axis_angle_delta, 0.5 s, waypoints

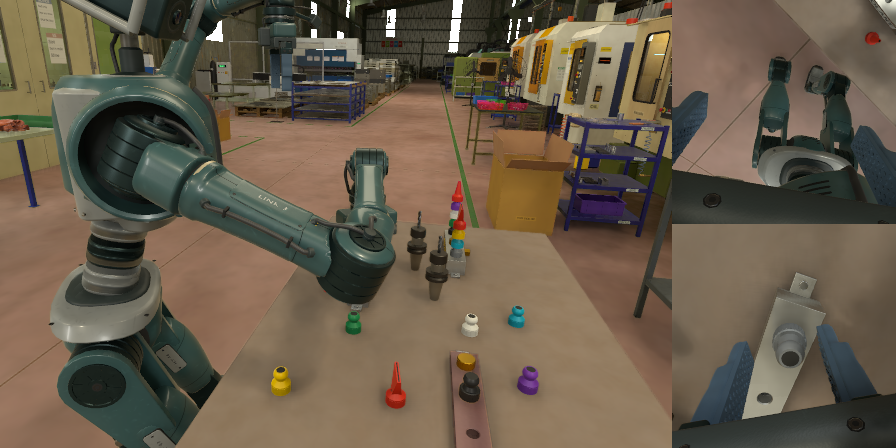R 422 -111 76, 0 -1 -100, -100 -4 0, 50. L 314 160 416, 0 0 -100, 0 -100 0, 110. Base. Camera 108 -860 457, 30 89 -34, 95 -31 2

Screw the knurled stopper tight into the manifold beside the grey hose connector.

right position: 2.6 -9.3 1.4; rotation: 0.00 0.01 1.00 56.6
left position: 0.0 0.0 0.0
